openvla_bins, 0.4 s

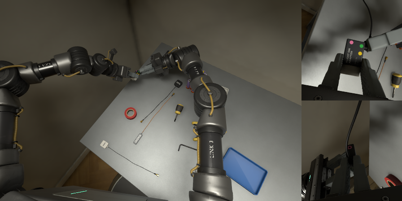R -40 -149 832, -88 25 40, 47 57 68, 8. L -87 -126 831, 65 10 76, 74 16 -65, 29. Base. Camera 793, -7 -42 -90

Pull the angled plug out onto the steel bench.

134 129 123 128 128 128 0 128 128 128 128 128 128 0 128 128 128
